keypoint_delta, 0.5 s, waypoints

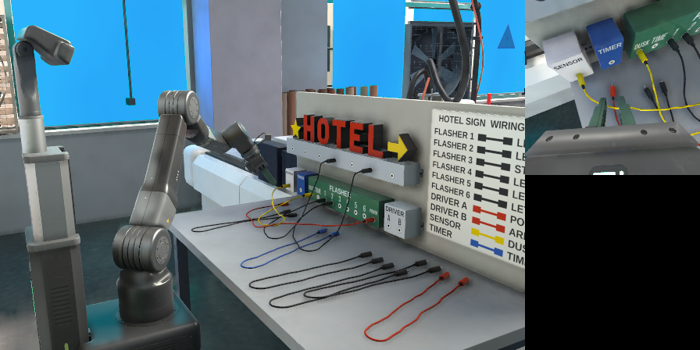R 27 422 1821, 57 82 9, 15 0 -99, 21. Base. Camera 1383, 0 21 98, 100 2 0

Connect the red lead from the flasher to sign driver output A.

R543583506500501497498502505
